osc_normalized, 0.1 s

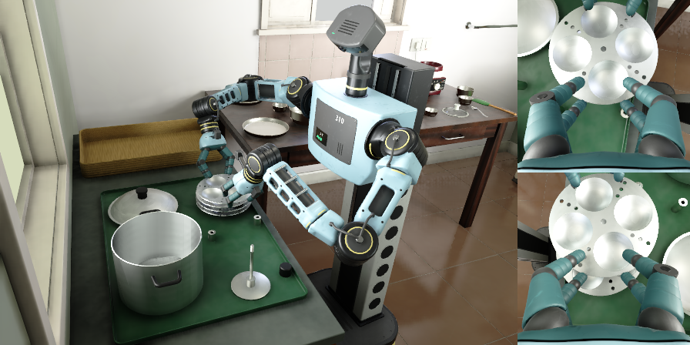R 402 -202 100, 4 57 -82, 100 -6 0, 49, tips 19 -33 131, 19 33 131, -19 34 131, -19 -33 131. L 400 -47 101, 5 -57 -82, -100 -9 0, 50, tips 19 33 131, 19 -33 131, -19 -34 131, -19 33 131. Base. Camera 848 902 767, -42 -77 -49, -89 45 4

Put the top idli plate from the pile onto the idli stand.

[0.033, 0.126, 0.048, 0.000, 0.000, 0.005, 0.11, 0.000, 0.000, 0.000, 0.000, 0.000, 0.000, 0.000, -0.008, -0.002, 0.000, 0.000, 0.000, 0.028, 0.126, 0.046, 0.004, -0.002, 0.014, 0.10, 0.000, 0.000, 0.000, 0.000, 0.000, 0.000, 0.000, 0.007, 0.000, 0.000, 0.000, 0.000, 0.000, 0.000, 0.000]
